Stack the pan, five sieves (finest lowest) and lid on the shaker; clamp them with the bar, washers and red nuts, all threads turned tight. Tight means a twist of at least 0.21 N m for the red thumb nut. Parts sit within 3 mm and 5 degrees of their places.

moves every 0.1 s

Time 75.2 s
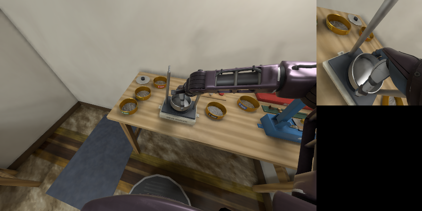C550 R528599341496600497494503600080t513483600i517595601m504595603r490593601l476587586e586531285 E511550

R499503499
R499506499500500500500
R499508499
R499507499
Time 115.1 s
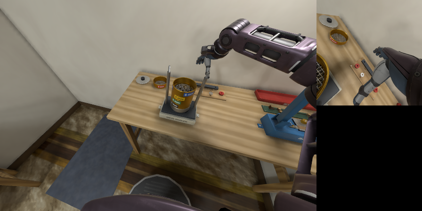C550 R557572365500600496495504600080t513470591i517608592m503609592r489609590l474604571e589531283 E511550

R531505506500499499500e507505495
R519503503
R509502501
hold
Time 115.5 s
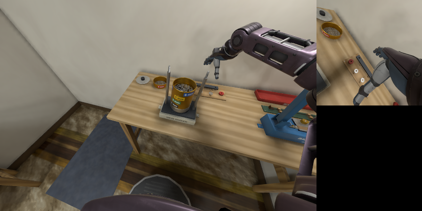C550 R567574367500600495494505600080t513470591i517608592m503609592r489609590l474604571e591533282 E511550

hold
hold
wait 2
B500505499
B501513497
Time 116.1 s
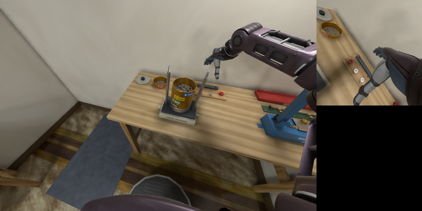C550 R567574367500600495494505600080t513470591i517608592m503609592r489609590l474604571e590533282 E511550

B503524494
B504534491
B505544489
B506551487
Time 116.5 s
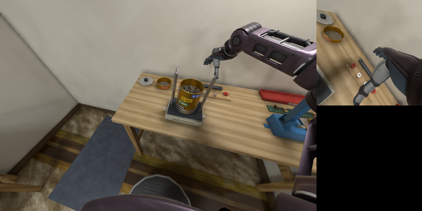C550 R566574367500600495494505600080t513470591i517608592m503609592r489609590l474604571e590533282 E511550

B507558486
B507563484
B507567483
B508570483
